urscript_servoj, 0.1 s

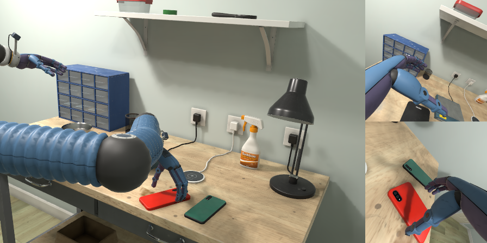R joints 95 75 -103 110 61 -111 131, 581 -603 40, -7 -3 -100, -16 -99 4, 115, tips 16 -23 140, 23 107 142, 6 107 142, -11 108 138. L joints 85 37 -66 135 -148 87 -35, 618 -34 370, 50 -76 -42, -84 -55 0, 116, tips 15 27 139, 23 -111 142, 6 -111 142, -11 -111 137. Torso joints 390. Camera -271 -1146 611, 82 48 -30, 52 -85 5
servoj([1.6495, 1.3036, -1.7906, 1.9250, 1.0640, -1.9343, 2.2819]) # right
rq_move(2) # right
set_thumb([0.016, -0.023, 0.140]) # right
set_index([0.023, 0.107, 0.142]) # right
set_middle([0.006, 0.107, 0.142]) # right
set_ring([-0.011, 0.108, 0.138]) # right
servoj([1.4838, 0.6514, -1.1576, 2.3481, -2.5906, 1.5246, -0.6148]) # left
rq_move(0) # left
set_thumb([0.015, 0.027, 0.139]) # left
set_index([0.023, -0.111, 0.142]) # left
set_middle([0.006, -0.111, 0.142]) # left
set_ring([-0.011, -0.111, 0.137]) # left
set_torso([0.390])

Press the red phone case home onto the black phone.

servoj([1.6541, 1.3285, -1.7915, 1.9733, 0.9813, -1.8752, 2.1507]) # right
rq_move(0) # right
set_thumb([0.015, -0.024, 0.140]) # right
set_index([0.023, 0.106, 0.142]) # right
